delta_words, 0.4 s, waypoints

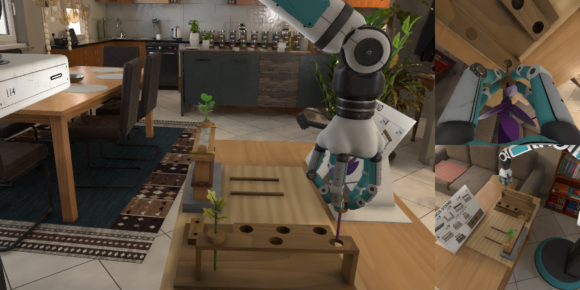R 224 291 583, 0 100 0, 97 0 -22, 25, tips 0 -21 144, 20 -6 145, 12 17 144, -12 16 144, -19 -6 145. Base. Camera 475, 1 32 95, 100 -2 0

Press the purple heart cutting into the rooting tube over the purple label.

R left 15 up 92 away 23 ccw 2 close 15t500520488i470507479m483476480r518477480l530510478 B500500500
